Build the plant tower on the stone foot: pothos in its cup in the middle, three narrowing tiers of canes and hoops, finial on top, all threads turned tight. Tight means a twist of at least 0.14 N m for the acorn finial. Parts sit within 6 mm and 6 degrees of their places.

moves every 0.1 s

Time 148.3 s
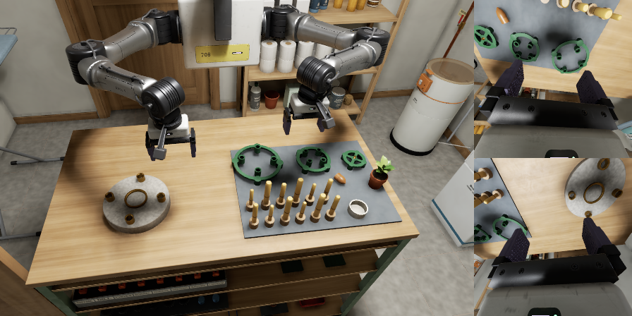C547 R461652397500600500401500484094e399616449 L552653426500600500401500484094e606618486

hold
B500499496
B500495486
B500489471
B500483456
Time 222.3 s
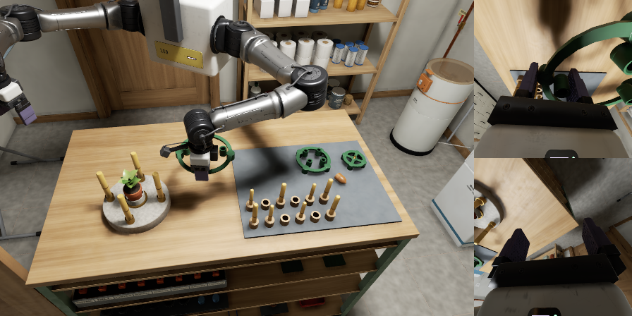C547 R340652431500600500408500539094e321617510 L476682407500600500500500600048e553626439

L455475479
L453478478
L452482477
L451487477
L450491476499499500500e447494487
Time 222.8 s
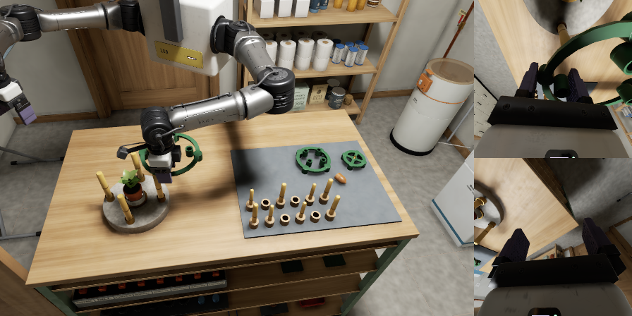C547 R340652431500600500408500539094e321617510 L451673396500600501500499600048e529622429

L450494476e445495490
L450496476
L451498477
L455498479
L467503484
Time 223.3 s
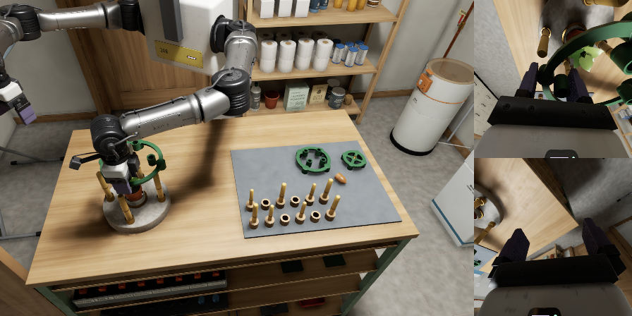C547 R340652431500600500408500539094e321617510 L427671384500600500499500600048e499622426

L481507490
L493507495
hold
hold
hold
L500504500500499500500
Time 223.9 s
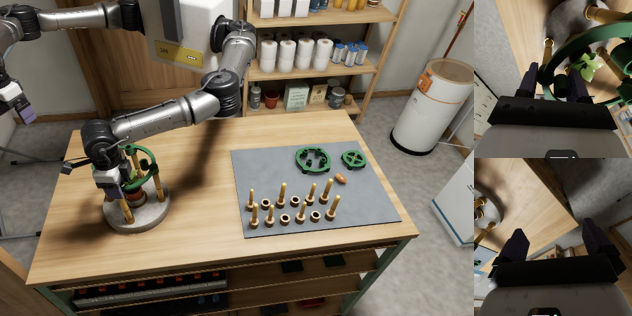C547 R340652431500600500408500539094e321617510 L423673382500600500499500600048e492623426

L500508500
L501511500501499501500
L500510499
L500509499
L500508500
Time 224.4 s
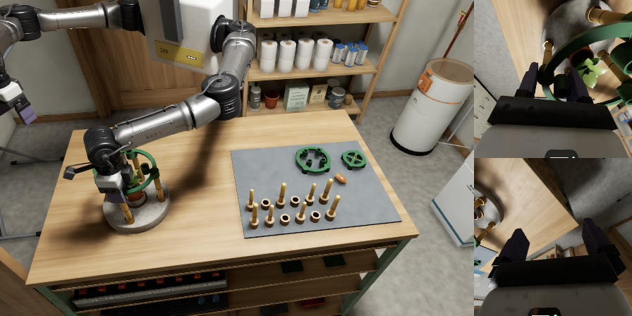C547 R340652431500600500408500539094e321617510 L424678382499600500497500600048e492626426

L500505500
L500502500
hold
hold
L500501500500500500514
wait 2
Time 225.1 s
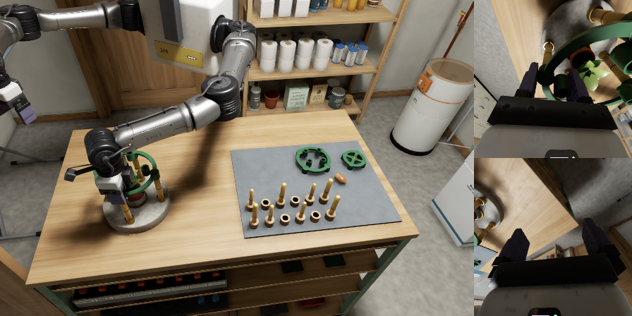C547 R340652431500600500408500539094e321617510 L424679382500600500497500600048e492627426

hold
L500501501500500500500
hold
hold
hold
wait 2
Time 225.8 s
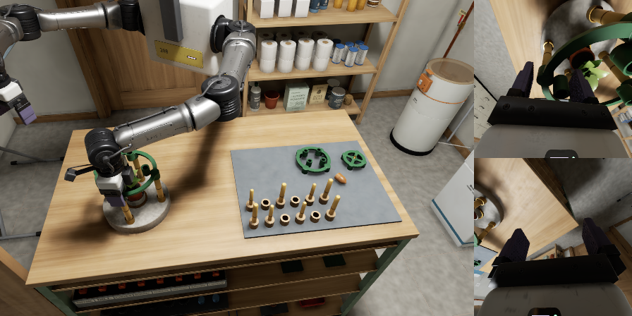C547 R340652431500600500408500539094e321617510 L424679382500600500497500600062e492627426

L500485500e501489501
L500472500e500483501
L502464499e503480502
L507469500e507485501
L520481500500499500500e520489499
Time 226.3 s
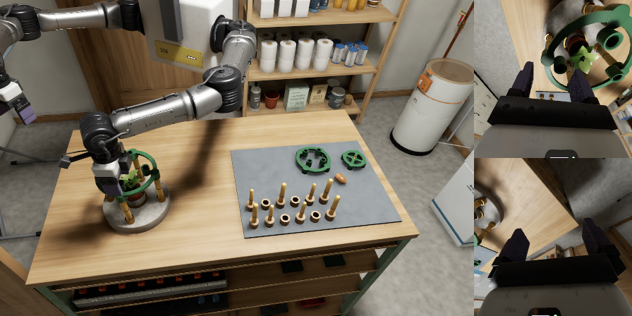C547 R340652431500600500408500539094e321617510 L425666382499600500497500600062e494620426

L534495500500498500468e534494498
L548506500
L555510501500498500500
L558512501
L557512501501498500500
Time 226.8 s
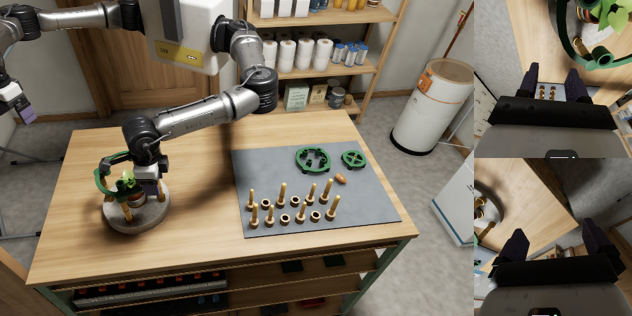C547 R340652431500600500408500539094e321617510 L451669382499600499494501600043e517620427

L557513501501498499500e549504510
L557513501501498499500e548504513
L556513501500498500500e545505514
L557513500500498500500e544508516
L557513501500498500500e542507518
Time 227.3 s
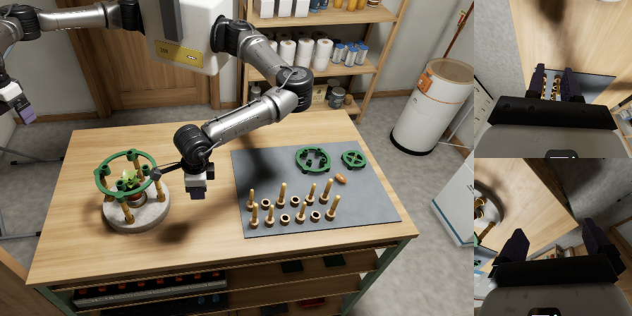C547 R340652431500600500408500539094e321617510 L480676383500600500490500600030e542623433

L557512501501498500500e540506520
L557512501500498500500e538506521
L557512500500498499500
L556513501500498499500
L552513501500498500500
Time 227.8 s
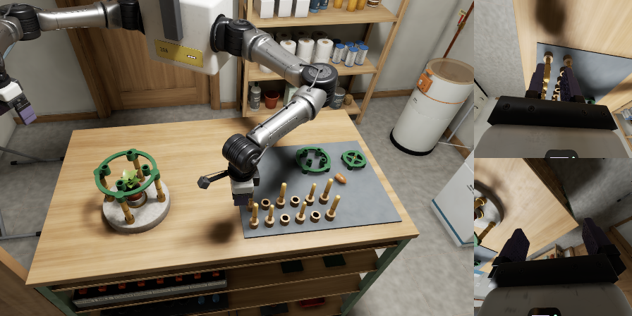C547 R340652431500600500408500539094e321617510 L509682383500600500487500599030e561627444

L540513501500498500500
L524512500
L510508499
hold
L500501500
hold
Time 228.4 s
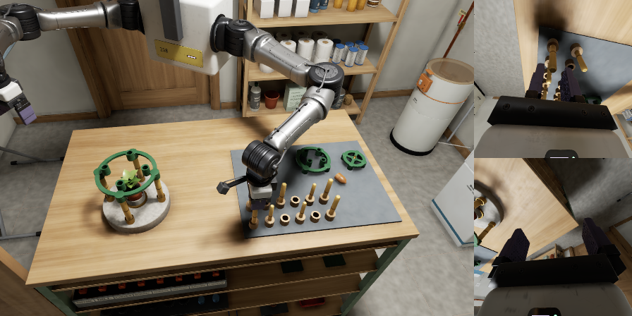C547 R340652431500600500408500539094e321617510 L519686383500600500485500599030e566629449

hold
hold
L499510500
L499521500
L500526500
L500522500
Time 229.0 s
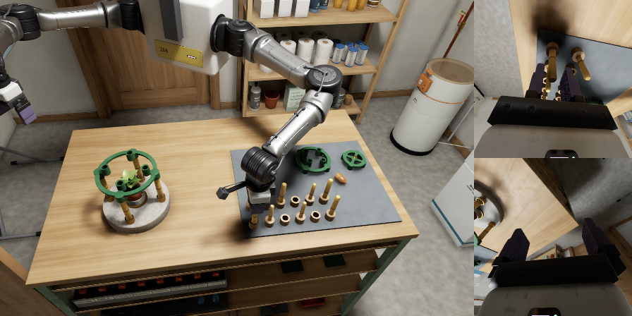C547 R340652431500600500408500539094e321617510 L518693383500600500485500599030e566631448

L500513499
hold
hold
L500499500500500500470
hold
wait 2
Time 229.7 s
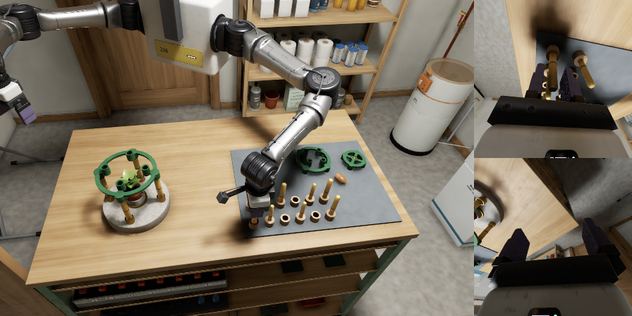C547 R340652431500600500408500539094e321617510 L518696383500600500486500599030e565632448

hold
hold
hold
hold
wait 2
L500487500e502493500
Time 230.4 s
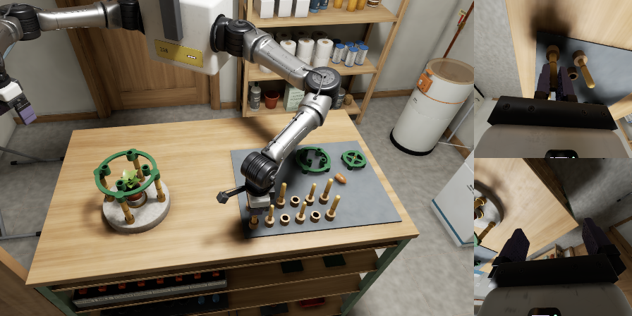C547 R340652431500600500408500539094e321617510 L518696383500600500486500599014e565632448

L499473500e501487502
L497460500e502486502
L492456501
L478459504
L462466506
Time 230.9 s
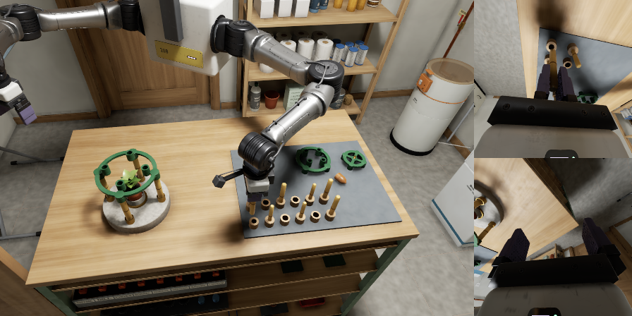C547 R340652431500600500408500539094e321617510 L514678384500600500485500599014e565626448

L453472507
L450475507
L450477507e472486482
L450476507e471486483
L450475507e469484484
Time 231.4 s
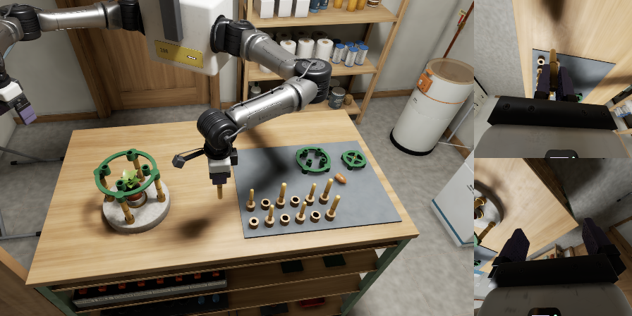C547 R340652431500600500408500539094e321617510 L489665387500600500486500599014e552620439

L450476508
L450476508
L450476507
L450476507
L449476507e459484490
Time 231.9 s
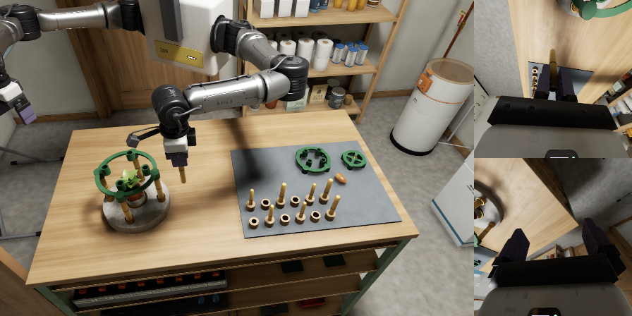C547 R340652431500600500408500539094e321617510 L464652391500600500485500599014e534613432

L449478508e458484492
L449480508e455486493
L447485508e454490495
L446489508e452492497
L445494508e451495499
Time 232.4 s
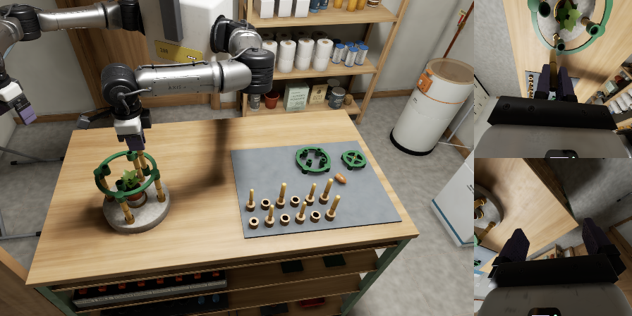C547 R340652431500600500408500539094e321617510 L437643395500600500485500599014e510607429

L445498508e450497501
L445503508e449500503
L450507508e453503505
L463511506e465506504
L478512503e480505503
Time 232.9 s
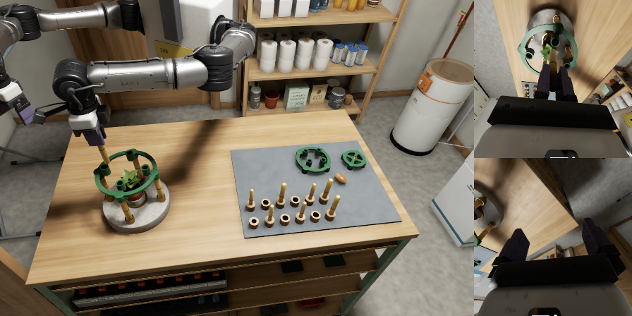C547 R340652431500600500408500539094e321617510 L411645399500600500486500599014e486607430

L491509501e493504501
hold
hold
hold
L499506499
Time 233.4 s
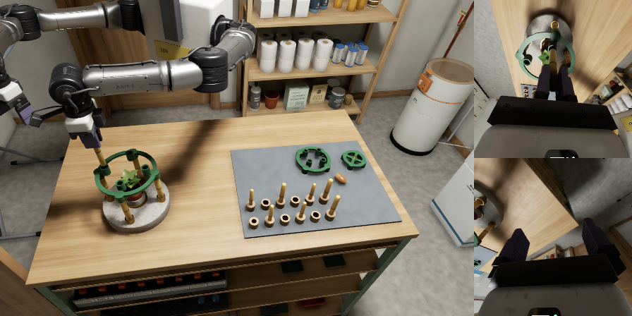C547 R340652431500600500408500539094e321617510 L409647400500600500485500599014e484608430

L499513499
L500518500
L500515500
L500510500500500501500
hold
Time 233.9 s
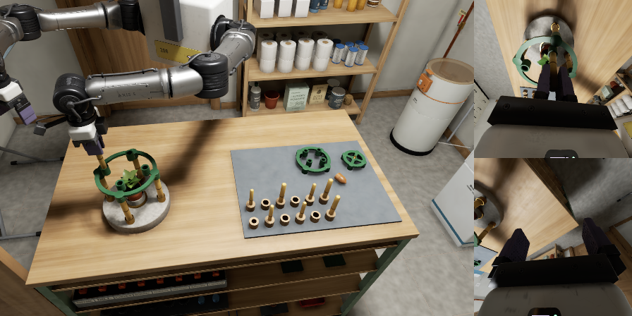C547 R340652431500600500408500539094e321617510 L408654400500600500486500599014e484612429

hold
hold
L500500500500500500514
hold
hold
hold
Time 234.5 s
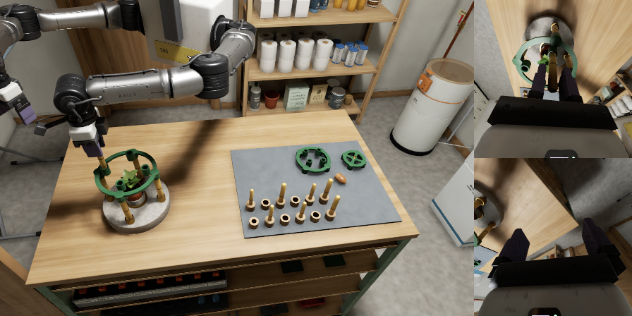C547 R340652431500600500408500539094e321617510 L408654400499600500486500599028e485612429

hold
hold
hold
hold
L501487500
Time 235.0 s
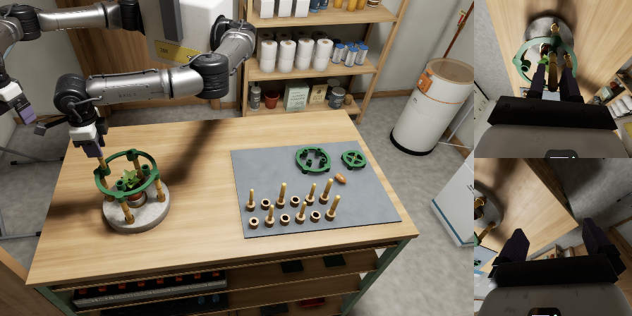C547 R340652431500600500408500539094e321617510 L408654400499600500486500599028e485612429

L503474500
L512469500
L524477501
L539491501e540492496
L549506501500500499503e551498496
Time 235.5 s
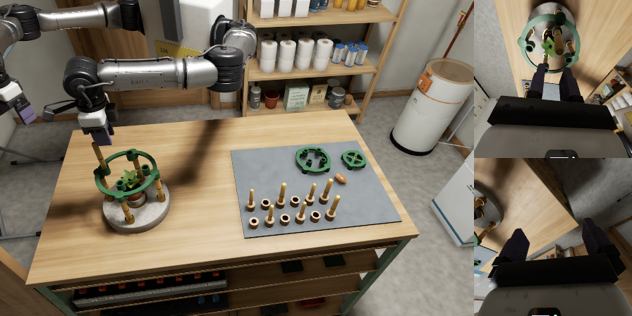C547 R340652431500600500408500539094e321617510 L420643400499600500486500599028e494606429

L555515501
L555519502
L555519502501500500500
L554519502e553511505
L555519501e553510509
